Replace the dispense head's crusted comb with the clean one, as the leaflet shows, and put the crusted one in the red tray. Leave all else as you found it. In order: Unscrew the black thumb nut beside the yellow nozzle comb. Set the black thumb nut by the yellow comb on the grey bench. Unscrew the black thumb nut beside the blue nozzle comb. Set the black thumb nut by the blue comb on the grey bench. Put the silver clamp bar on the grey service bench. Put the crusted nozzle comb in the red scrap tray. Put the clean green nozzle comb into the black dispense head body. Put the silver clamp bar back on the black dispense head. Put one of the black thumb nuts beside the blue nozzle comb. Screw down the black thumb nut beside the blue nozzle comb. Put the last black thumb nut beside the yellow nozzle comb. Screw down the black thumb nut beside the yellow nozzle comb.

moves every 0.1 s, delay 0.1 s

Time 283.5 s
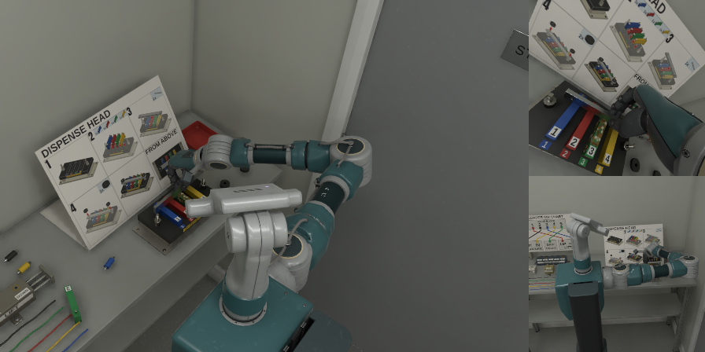C546 R482810523498600501420497559002t516538624i525554625m509555625r490541557l478541551e582740489

R500483497502501503500m496484492r500501499
R502481493505502506500
R505482489508502510500
R508487485511502514500m504488493r500501499
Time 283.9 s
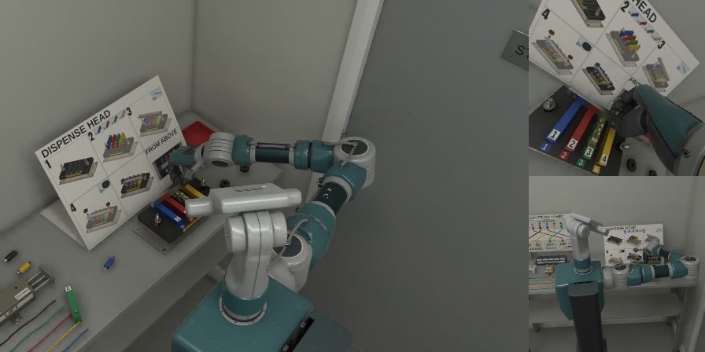C546 R482803522492600506421490561001t516537624i524555625m501552625r490542556l478542551e587740486

R511493482512501515500
R512498479512500515500
R512500480512500515500
R512501480512500515500
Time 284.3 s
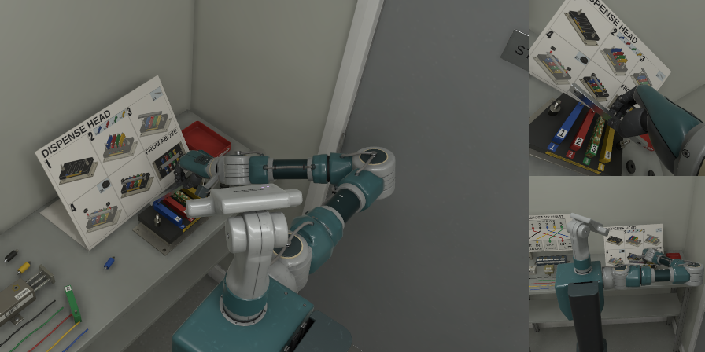C546 R486801515472593522427464558002t518537624i525555625m508553625r490543556l478542550e597740478

R509503483510500514500t500528487e519515480
R505506488509500512500e511515488
R502508493507500510500e503511495
R501510495506500508500e500505500
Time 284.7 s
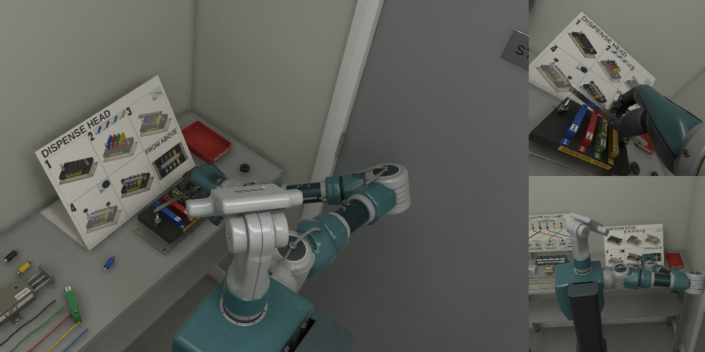C546 R488802510456583535435444551002t518537624i525555625m508553625r490543556l478542550e602745474

R501510497506500507500e496504503
R501510496507500507500e492501507
R500508495506500507500
R500506496505500506500t499528487i496486494
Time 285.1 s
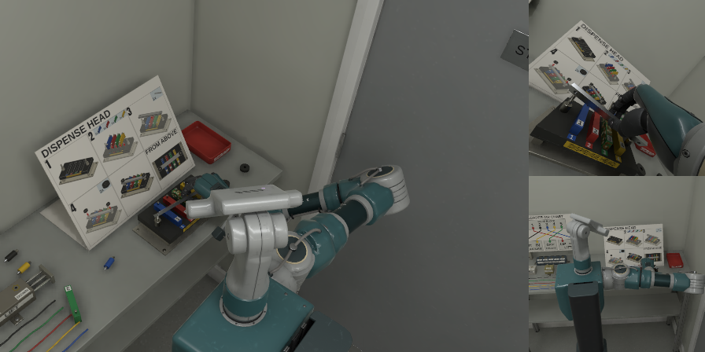C546 R489806509447574542442433546002t518537624i525555625m508553625r490543556l478542550e599745476

R500504497503500504500
hold
hold
hold
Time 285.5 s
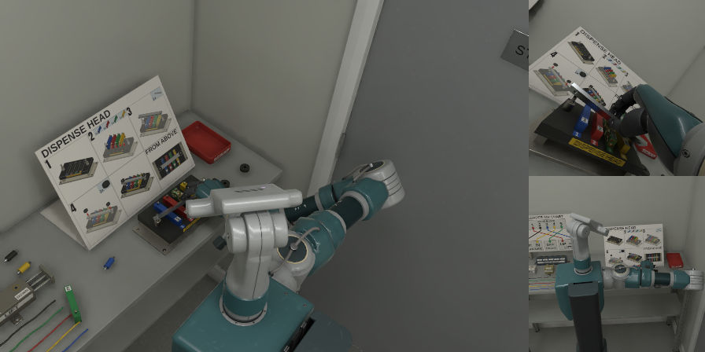C546 R489808509444570544445429544002t517537624i524555625m508553625r490543556l478542550e598745478

hold
hold
R500499498501498500500e501497500
R501499498502496500500e502495499
R501500499503495499500
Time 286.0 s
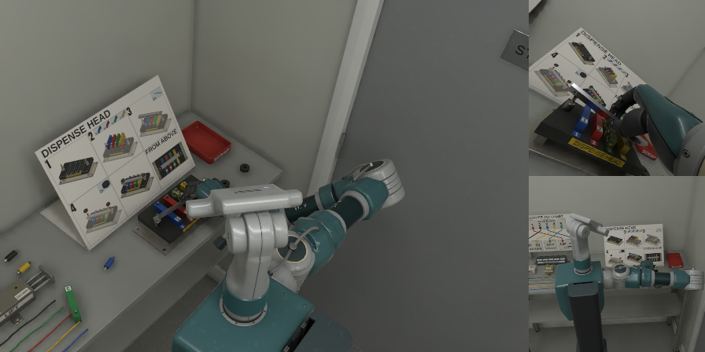C546 R489808508443570543444428541002t517537624i524555625m508553625r490543556l478542550e598744478

R501500499503496498500
R500502499504497497500t498528487
R499503499504498497500e494496506
R498506499504499497500
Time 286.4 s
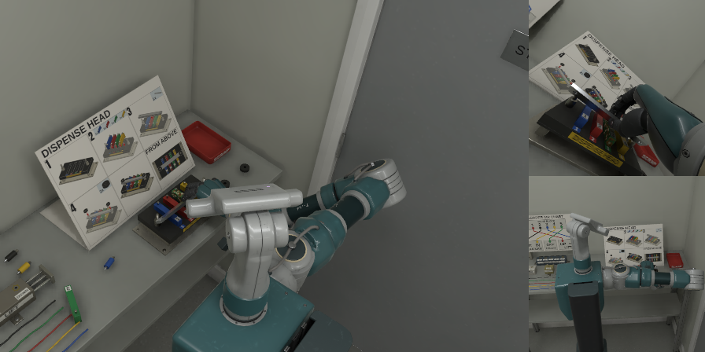C546 R489809509443570544440428535002t517537624i524555625m508554625r490543556l478542550e597743478

R498507499
R499504499
hold
hold
